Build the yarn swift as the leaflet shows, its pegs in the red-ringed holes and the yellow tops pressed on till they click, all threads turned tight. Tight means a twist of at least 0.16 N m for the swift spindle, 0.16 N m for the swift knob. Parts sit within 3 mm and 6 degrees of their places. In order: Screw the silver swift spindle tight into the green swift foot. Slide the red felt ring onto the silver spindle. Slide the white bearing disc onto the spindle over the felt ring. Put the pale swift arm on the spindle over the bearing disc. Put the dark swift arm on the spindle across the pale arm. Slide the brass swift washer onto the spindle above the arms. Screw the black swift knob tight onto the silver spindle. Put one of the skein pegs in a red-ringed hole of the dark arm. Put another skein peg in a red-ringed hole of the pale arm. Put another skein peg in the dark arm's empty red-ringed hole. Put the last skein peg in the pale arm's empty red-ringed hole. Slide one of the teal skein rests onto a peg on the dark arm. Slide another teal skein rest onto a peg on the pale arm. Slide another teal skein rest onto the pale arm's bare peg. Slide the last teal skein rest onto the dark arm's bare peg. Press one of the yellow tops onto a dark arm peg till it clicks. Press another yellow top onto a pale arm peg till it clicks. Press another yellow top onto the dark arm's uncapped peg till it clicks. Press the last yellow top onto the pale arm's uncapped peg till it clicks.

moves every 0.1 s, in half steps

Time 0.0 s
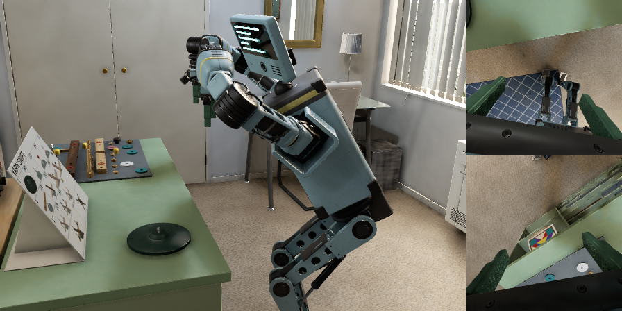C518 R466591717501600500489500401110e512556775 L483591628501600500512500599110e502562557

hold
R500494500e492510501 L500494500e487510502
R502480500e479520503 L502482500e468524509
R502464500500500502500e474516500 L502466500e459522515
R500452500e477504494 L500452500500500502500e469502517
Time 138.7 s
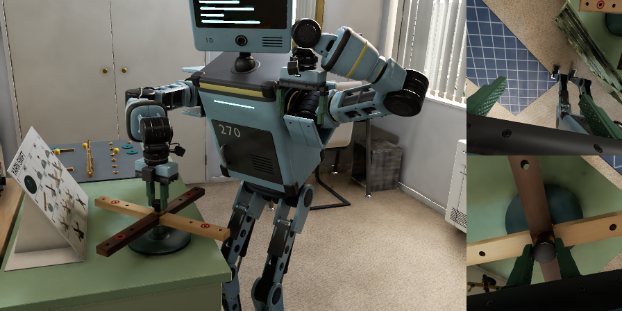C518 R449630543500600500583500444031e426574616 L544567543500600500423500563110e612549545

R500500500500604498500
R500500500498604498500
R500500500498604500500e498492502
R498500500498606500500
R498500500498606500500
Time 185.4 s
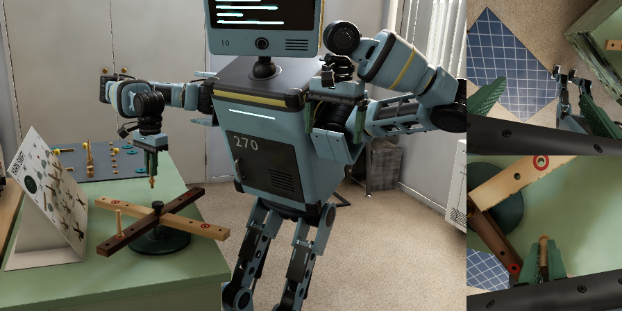C518 R441620577499600500427500569011e399566641 L556567500500600500423500564110e625548502

R567492416500496500500
R565492418498494500500
R567492418498494500500
R567492418498496500500
R567492416500496500500
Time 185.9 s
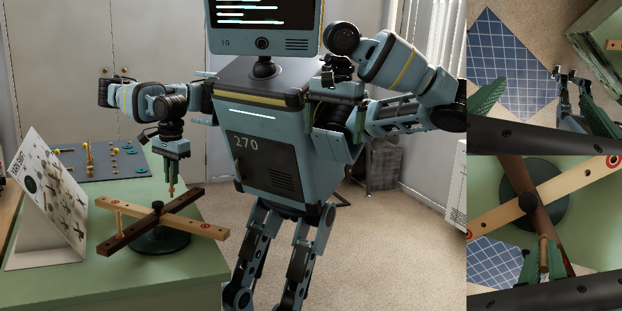C518 R457618557499600500425499566011e407564611 L556567500500600500423500564110e625548502

R567492416500494500500e554490410
R567492418498494500500e559488417
R565492420498496500500
R560494423498496500500
R553494430498496500500
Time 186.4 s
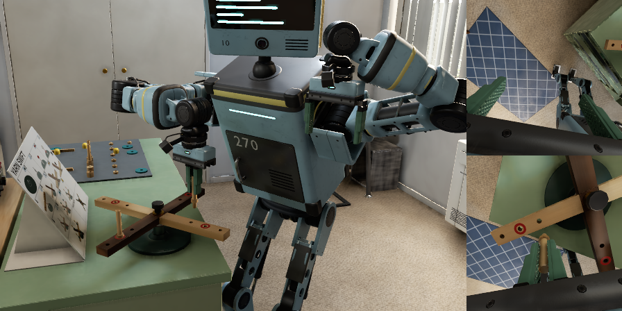C518 R475616534500600501422499562011e424562588 L556567500500600500423500564110e625548502

R539500448
R528506464500498500500
R514514480
R503520492
R500514498
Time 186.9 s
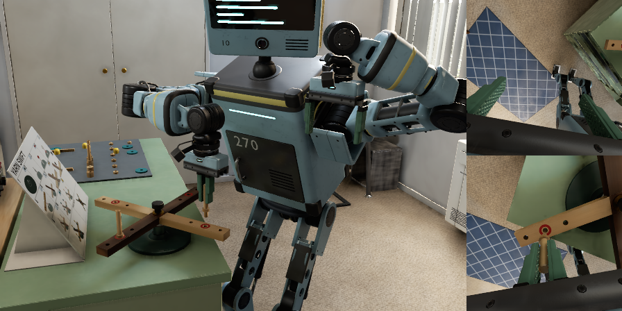C518 R483617524499600501421499561011e432563581 L556567500500600500423500564110e625548502

hold
hold
hold
R498508502
R496518501
R498522500
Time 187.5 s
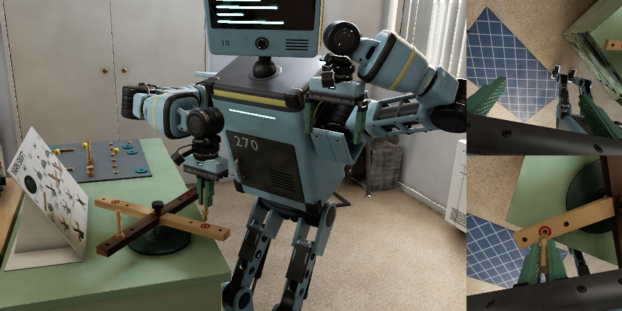C518 R483621524500600500421499561011e432565581 L556567500500600500423500564110e625548502

R500518500
R500514500
R500508500
R502506500
R502506502
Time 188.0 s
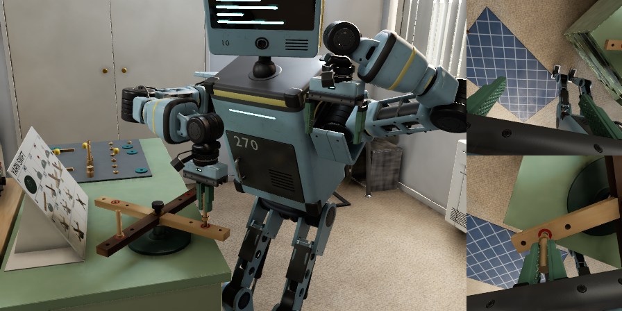C518 R483624524500600500421499561011e432566581 L556567500500600500423500564110e625548502

R500508502
R498508500
R500512500
R500514500
R500514500
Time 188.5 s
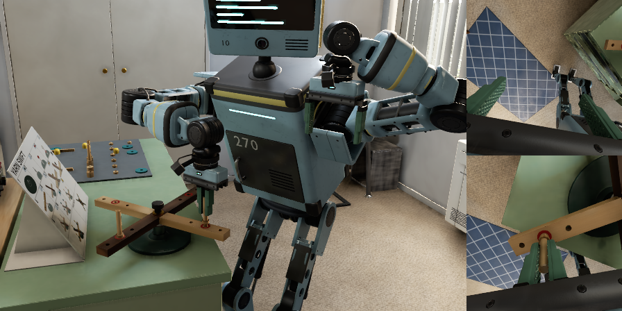C518 R483627524499600500421499561011e431568581 L556567500500600500423500564110e625548502

R500510500
R500506500
hold
hold
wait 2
R500502500498500500513
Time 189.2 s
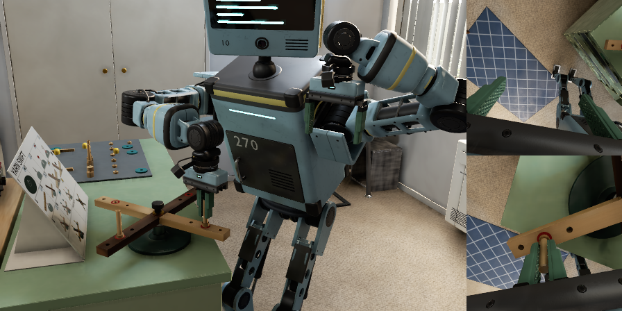C518 R483628524500600500421499561011e431569581 L556567500500600500423500564110e625548502

hold
R500502500
hold
hold
hold
R500486500
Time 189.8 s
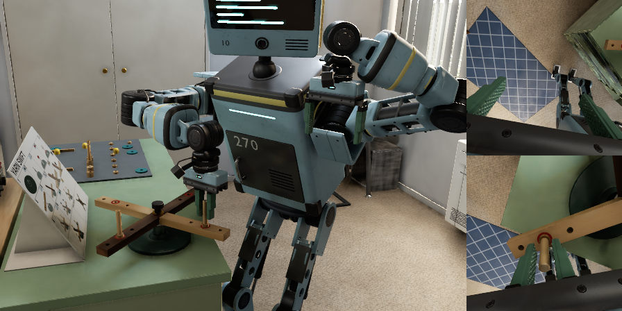C518 R483628524500600500421500561024e431569581 L556567500500600500423500564110e625548502

R500468500
R500444500
R500428502
R494432509
R487452518
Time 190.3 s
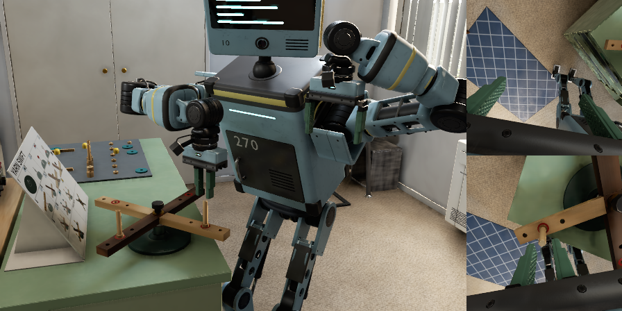C518 R482613525500600499421500561024e431562582 L556567500500600500423500564110e625548502

R472478536
R456496555
R445506572
R439506581e435500574
R437506585e437500581
